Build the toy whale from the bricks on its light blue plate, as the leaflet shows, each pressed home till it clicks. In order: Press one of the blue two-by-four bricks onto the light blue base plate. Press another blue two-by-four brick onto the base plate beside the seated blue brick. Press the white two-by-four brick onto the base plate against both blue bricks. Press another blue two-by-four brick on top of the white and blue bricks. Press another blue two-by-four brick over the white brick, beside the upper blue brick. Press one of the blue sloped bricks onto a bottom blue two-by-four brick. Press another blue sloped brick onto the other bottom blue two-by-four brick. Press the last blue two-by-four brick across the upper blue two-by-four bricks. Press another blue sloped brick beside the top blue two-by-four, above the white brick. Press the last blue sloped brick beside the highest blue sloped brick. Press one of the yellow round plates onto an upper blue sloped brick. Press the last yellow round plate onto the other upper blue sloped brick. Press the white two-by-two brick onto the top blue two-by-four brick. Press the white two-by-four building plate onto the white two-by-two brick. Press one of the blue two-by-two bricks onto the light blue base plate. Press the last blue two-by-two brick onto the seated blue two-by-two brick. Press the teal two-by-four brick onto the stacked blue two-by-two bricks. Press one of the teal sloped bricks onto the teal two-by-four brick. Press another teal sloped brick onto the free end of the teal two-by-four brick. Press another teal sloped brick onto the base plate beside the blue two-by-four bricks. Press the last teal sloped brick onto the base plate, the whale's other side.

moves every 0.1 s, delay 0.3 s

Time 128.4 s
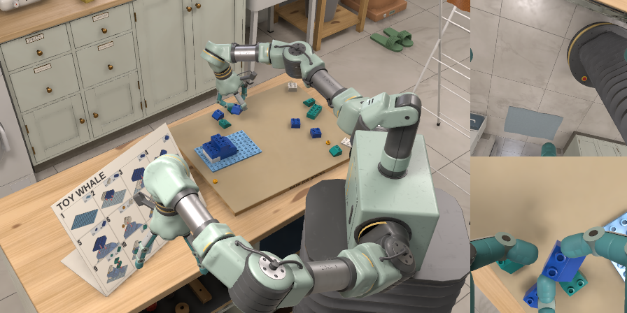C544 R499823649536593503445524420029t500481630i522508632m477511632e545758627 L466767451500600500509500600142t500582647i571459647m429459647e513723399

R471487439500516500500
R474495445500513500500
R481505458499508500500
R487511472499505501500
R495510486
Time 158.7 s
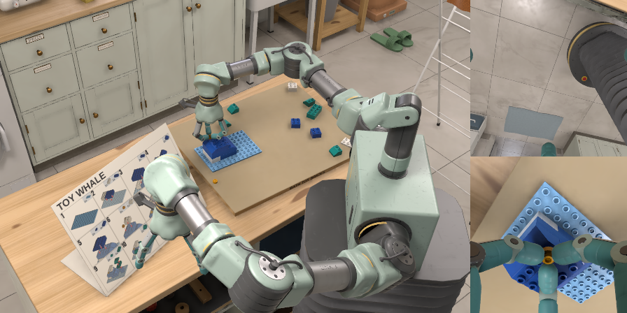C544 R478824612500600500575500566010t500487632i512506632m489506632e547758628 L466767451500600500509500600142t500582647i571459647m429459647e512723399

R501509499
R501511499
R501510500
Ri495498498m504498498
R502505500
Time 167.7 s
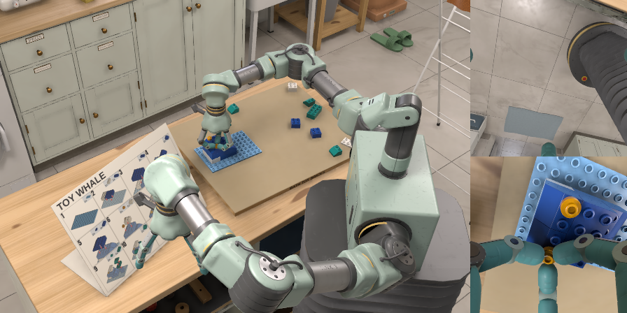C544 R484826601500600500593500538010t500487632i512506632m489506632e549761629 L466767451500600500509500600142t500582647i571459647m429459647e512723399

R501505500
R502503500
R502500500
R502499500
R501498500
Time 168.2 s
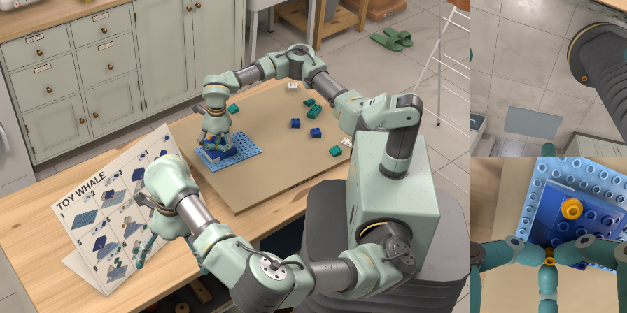C544 R484826601499600500593501538011t500488631i513507631m489506631e549761629 L466767451500600500509500600142t500582647i571459647m429459647e512723399

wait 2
Rt500502499i497498498m503499498
R501497499t500501499i499499499m501500499
R501495499t500499500i501500500m499500500
R501492499i501501500m499501500
R501487499
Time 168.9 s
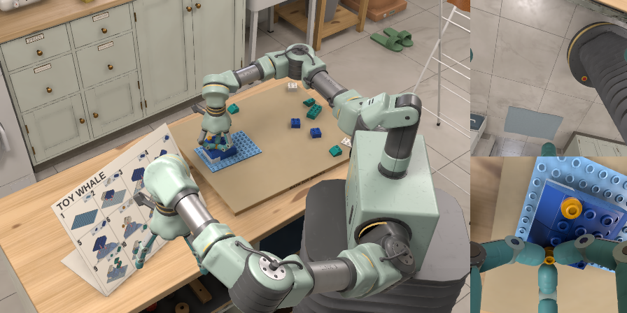C544 R484825601500600500593500538010t500487632i512507632m489506632e549761629 L466767451500600500509500600142t500582647i571459647m429459647e512723399

R502483499t500499500i499500500
R502482499t500499500i499500500
R501484499
R501489499i500500501m499501501
hold
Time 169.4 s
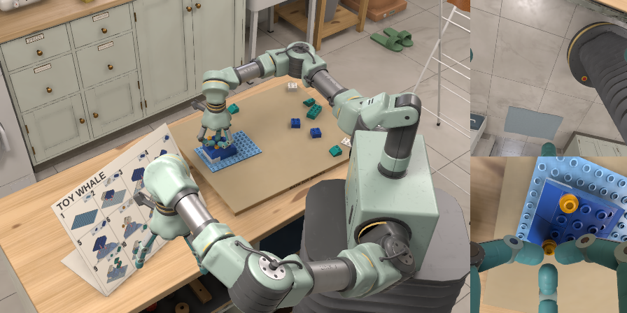C544 R484820601500600500593500538012t500486632i512507632m488507632e549759629 L466767451500600500509500600142t500582647i571459647m429459647e513723399

hold
Rt500499501
hold
Ri501500500
Rt500492506i507504506m493504506
Rt500474514i525515515m475514515
Rt500451515i543525515m457525515
Rt500447508i544526508m456526508
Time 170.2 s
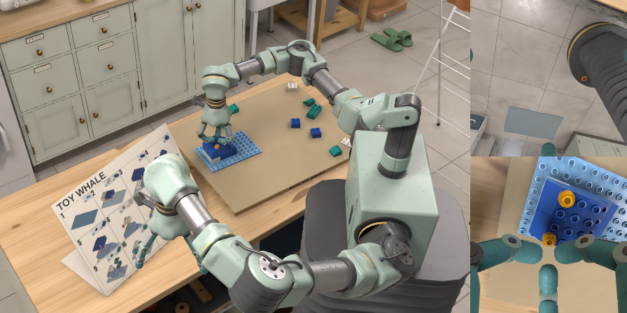C544 R484818601500600500593500538017t500483634i514508634m486508634e549757629 L466767451500600500509500600142t500582647i571459647m429459647e512723399

Rt500463500i535520499m465520499
Rt500480496m481511496
hold
Ri503502499m497502499
hold
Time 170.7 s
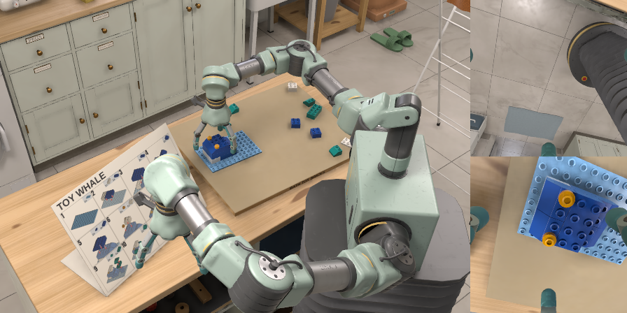C544 R484818601500600500593500538141t500422648i568539648m432539648e549757629 L466767451500600500509500600142t500582647i571459647m429459647e512723399

hold
R505495504t500507501i496498500m505497500
R509493510500501500500t500514501i490494500m511494500
R514492519i490494500m510494500
R518495525500502500500t500508499i491495499m509495499
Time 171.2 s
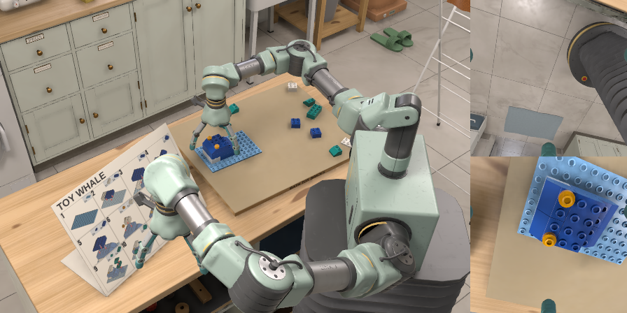C544 R484818601500600500593500538142t500418646i571541647m429541647e549757629 L466767451500600500509500600142t500582647i571459647m429459647e512723399

R523497532500503500500t500505499i491495499m509495499
R526500537500503500500t500504500i491495500m510494500
R529502541500504500500t500505500i490494500m511494500
R530503543501504500500t500507500i489494500m511494500
R531503545501505500500t500508500i490494500m511494500
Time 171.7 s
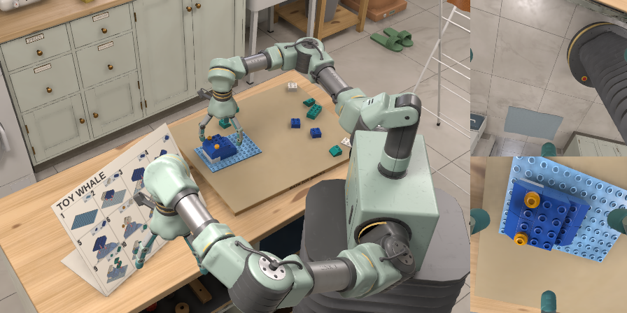C544 R491816611500600500594500535112t500435646i555532646m445532646e560757634 L466767451500600500509500600142t500582647i571459647m429459647e512723399

R531502545501505500500t500508500i490494500m511494500
R531502545500506500500t500508500i490494500m510494500
R531502544500506500500t500508500i490494500m510494500
R531503544500506500500t500509500i490494500m505497500
R531503544500505500500t500512500i496497500m504497500
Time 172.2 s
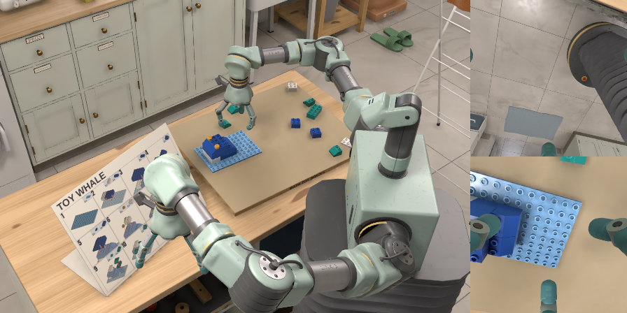C544 R505818633500600500596500528078t500447647i539522647m463522646e576760639 L466767451500600500509500600142t500582647i571459647m429459647e512723399

R531503545501506500500t500512500i496498500m504498500
R531503545501506500500t500511500m503498500
R531502544501506500500t500506498i488494497m510494497
R530502544500506500500t500503500i499499500m501500500
R531502544500506500500t500508498i491495497m509495497
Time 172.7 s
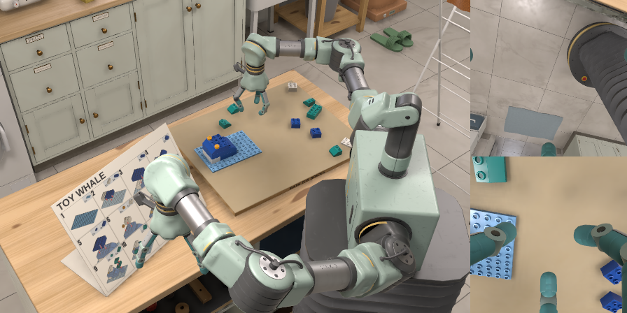C544 R518820654500600500598500519054t500463647i530517647m471517646e588763640 L466767451500600500509500600142t500582647i571459647m429459647e512723399

R531503544500506500500t500501501i504502501m496502501
R531503544501505500500
R531503544501505500500
R531503545501505500500
R531503544501505500500
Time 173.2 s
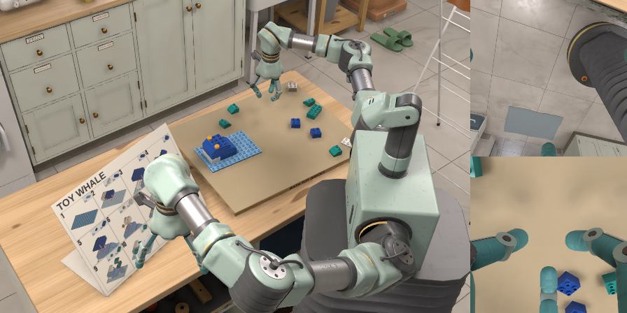C544 R530822672500600499599501511042t500469646i524514645m475514645e594764640 L466767451500600500509500600142t500582647i571459647m429459647e512723399

R529505542501504500500
R526507538501503499500
R523510533500502499500
R519511527500502500500
R515512520501502500500
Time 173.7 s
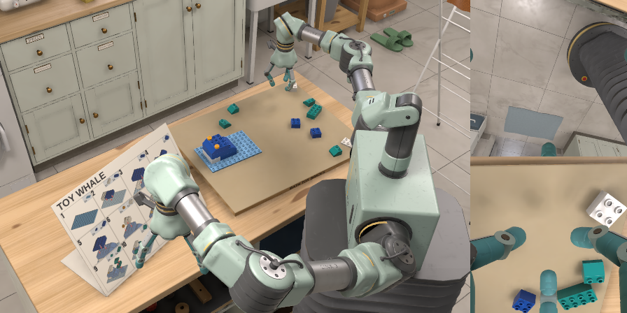C544 R543825692499600500600501504049t500467647i528516646m472516646e592764640 L466767451500600500509500600142t500582647i571459647m429459647e512723399

R511512513
R507508507
hold
hold
hold
